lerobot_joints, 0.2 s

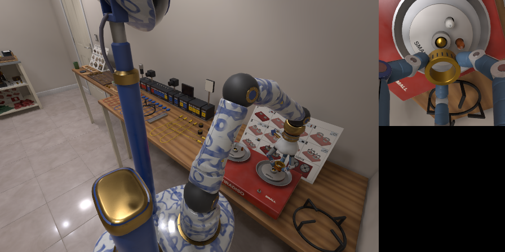R joints -17 19 -27 106 10 57 36, 486 -41 140, 1 0 -100, 64 -77 1, 38, tips 0 -26 146, 24 14 146, -24 14 146. Torso joints 529. Base. Camera -190 -265 731, 50 66 -56, 80 -59 1
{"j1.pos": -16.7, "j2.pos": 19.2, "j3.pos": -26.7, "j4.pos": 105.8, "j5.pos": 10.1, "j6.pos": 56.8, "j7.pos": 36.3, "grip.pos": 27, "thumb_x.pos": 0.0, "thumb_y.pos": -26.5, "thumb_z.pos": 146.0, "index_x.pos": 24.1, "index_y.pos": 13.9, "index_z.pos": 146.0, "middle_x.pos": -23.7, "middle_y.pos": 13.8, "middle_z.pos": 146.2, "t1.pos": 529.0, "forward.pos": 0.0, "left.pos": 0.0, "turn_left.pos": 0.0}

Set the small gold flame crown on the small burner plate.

{"j1.pos": -19.8, "j2.pos": 18.7, "j3.pos": -26.5, "j4.pos": 109.7, "j5.pos": 8.8, "j6.pos": 50.0, "j7.pos": 39.9, "grip.pos": 17, "thumb_x.pos": 0.0, "thumb_y.pos": -13.9, "thumb_z.pos": 141.4, "index_x.pos": 8.4, "index_y.pos": 5.0, "index_z.pos": 139.2, "middle_x.pos": -7.6, "middle_y.pos": 4.0, "middle_z.pos": 139.2, "t1.pos": 529.0, "forward.pos": 0.1, "left.pos": 0.0, "turn_left.pos": 0.0}
